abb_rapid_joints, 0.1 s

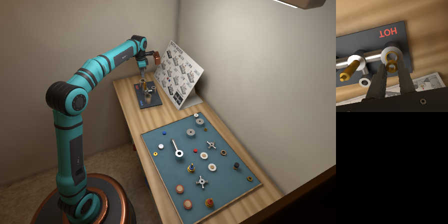R joints -24 19 77 0 84 49, 776 314 114, 0 -1 -100, 43 90 -1, 20. Camera 214 -563 825, 46 51 -73, 74 -67 0
MoveAbsJ [-23.8,18.5,77.3,-0.2,84.3,49.2], vmax, fine, tool0;
g_MoveTo 20.2;

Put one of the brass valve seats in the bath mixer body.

MoveAbsJ [-24.0,18.7,78.9,-0.1,82.4,49.4], vmax, fine, tool0;
g_MoveTo 10.3;
